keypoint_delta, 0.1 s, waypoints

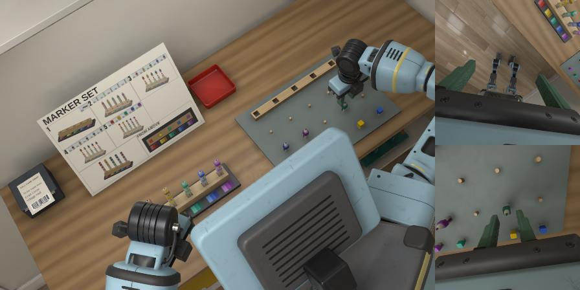R 206 1405 866, 0 100 0, 83 0 56, 32. L -221 1058 301, 0 100 0, 44 0 90, 110. Base. Camera 1481, -11 88 46, 99 13 0

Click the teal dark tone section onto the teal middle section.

R500547500500500500500500500 L500500500500500500500500500 B500500500
